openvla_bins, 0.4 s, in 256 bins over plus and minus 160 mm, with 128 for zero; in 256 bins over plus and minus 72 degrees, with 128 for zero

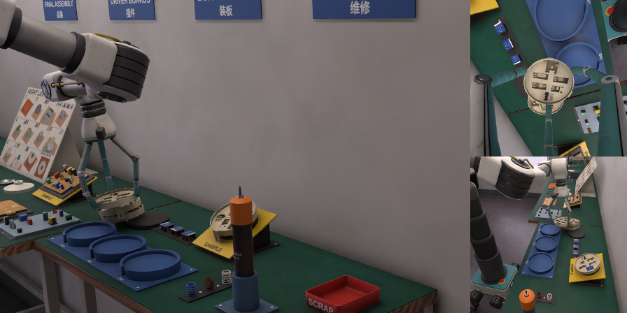R -294 95 1733, 20 95 22, -95 13 29, 104, tips 0 -58 199, 51 29 200, -51 30 200. Camera 1344, -6 -97 -23

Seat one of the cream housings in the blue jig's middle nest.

140 147 62 122 80 124 131 128 128 128 128 128 128 128 128 128
